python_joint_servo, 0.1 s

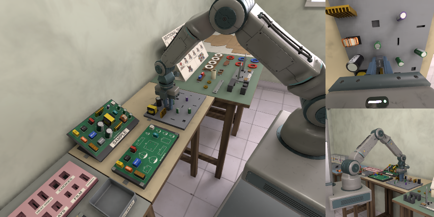R joints -20 46 -14 93 14 43 77, 608 97 828, -1 0 -100, -98 -21 1, 19. Torso joints 492. Base. Camera 99 608 1398, 57 -53 -63, -73 -68 -9
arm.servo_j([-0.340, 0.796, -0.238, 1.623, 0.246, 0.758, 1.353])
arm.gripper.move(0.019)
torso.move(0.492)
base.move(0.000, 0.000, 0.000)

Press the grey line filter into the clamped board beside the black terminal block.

arm.servo_j([-0.341, 0.795, -0.239, 1.623, 0.245, 0.760, 1.353])
arm.gripper.move(0.000)
